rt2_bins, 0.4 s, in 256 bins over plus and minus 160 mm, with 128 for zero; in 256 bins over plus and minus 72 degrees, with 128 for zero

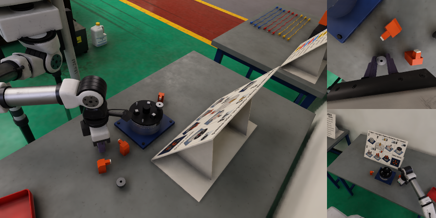R 682 -39 872, 1 0 -100, 92 -38 1, 25. Base. Camera 1065 -232 1467, -44 55 -71, 70 70 12

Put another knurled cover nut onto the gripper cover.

0 128 128 143 128 128 128 224 128 128 128
